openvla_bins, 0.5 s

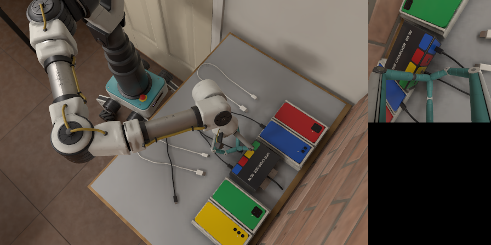R 193 103 969, 43 60 68, -64 -32 70, 0, tips 0 -4 166, 6 3 168, -6 4 168. Camera 955, -6 -36 -93

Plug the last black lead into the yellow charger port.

124 129 142 135 116 125 0 128 128 128 128 128 128 129 128 128
